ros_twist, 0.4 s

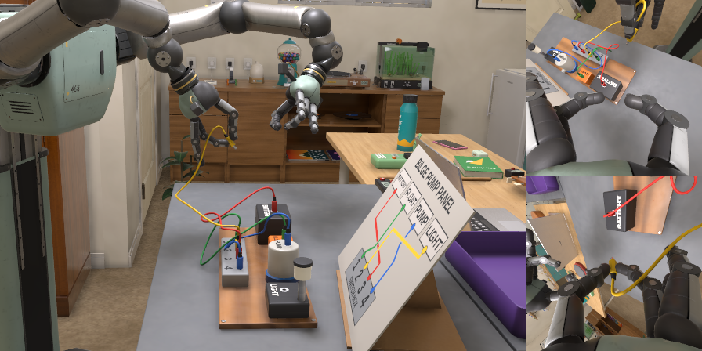R 489 4 235, 51 30 -81, -75 -30 -59, 5, tips 0 -14 144, 23 78 145, 0 9 146, -23 86 142. L 596 86 250, -32 -62 -72, -73 65 -24, 26, tips 0 23 128, 23 -103 129, 0 -21 131, -23 -101 131. Base. Camera 953 -1317 551, -26 92 -28, 96 28 3

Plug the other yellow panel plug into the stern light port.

right_twist: {linear: {x: 0.073, y: -0.097, z: 0.027}, angular: {x: 0.25, y: 0.04, z: -0.71}}
right_gripper: {position: 0.000}
right_thumb: {thumb_x: 0.000, thumb_y: 0.000, thumb_z: 0.000}
right_index: {index_x: 0.000, index_y: 0.000, index_z: 0.000}
right_middle: {middle_x: 0.000, middle_y: 0.000, middle_z: 0.000}
right_ring: {ring_x: 0.000, ring_y: 0.000, ring_z: 0.000}
left_twist: {linear: {x: 0.162, y: -0.003, z: 0.062}, angular: {x: 0.37, y: -0.18, z: 0.53}}
left_gripper: {position: 0.027}
left_thumb: {thumb_x: 0.000, thumb_y: 0.000, thumb_z: 0.000}
left_index: {index_x: 0.000, index_y: 0.000, index_z: 0.000}
left_middle: {middle_x: 0.000, middle_y: 0.000, middle_z: 0.000}
left_ring: {ring_x: 0.000, ring_y: -0.003, ring_z: -0.003}
cmd_vel: {linear: {x: 0.000, y: 0.000}, angular: {z: 0.000}}
